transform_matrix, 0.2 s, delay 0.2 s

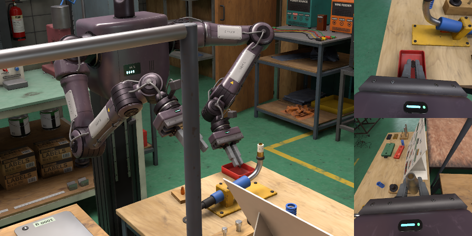R 657 -160 276, 80 8 -59, 11 -99 0, 25. L 418 196 44, 70 -6 -71, -9 -100 0, 10. Base. Camera 1532 -836 756, -77 54 -34, 59 81 -4
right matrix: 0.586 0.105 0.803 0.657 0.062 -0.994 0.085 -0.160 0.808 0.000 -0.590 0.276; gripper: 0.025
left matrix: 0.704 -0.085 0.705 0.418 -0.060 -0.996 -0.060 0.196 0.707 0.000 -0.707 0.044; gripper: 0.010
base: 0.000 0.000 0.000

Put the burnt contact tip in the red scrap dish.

right matrix: 0.587 0.105 0.803 0.658 0.061 -0.994 0.086 -0.159 0.807 -0.002 -0.590 0.276; gripper: 0.000
left matrix: 0.702 -0.088 0.707 0.420 -0.063 -0.996 -0.061 0.197 0.709 -0.002 -0.705 0.026; gripper: 0.024
